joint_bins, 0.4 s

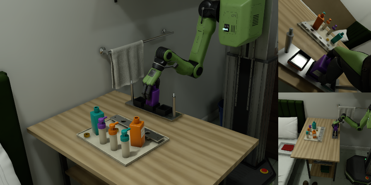R joints 13 4 114 -94 -8, 508 -191 849, -6 -14 -99, 99 9 -8, 49, tips 14 15 124, 23 80 126, 6 79 126, -10 43 56. Torso joints 686. Base. Camera 1510 902 1505, -59 -70 -40, -75 66 -5

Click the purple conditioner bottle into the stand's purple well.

128 128 128 128 128 156 128 124 128 128 130 128 128 130 128 128 125 134 128 128 128 128
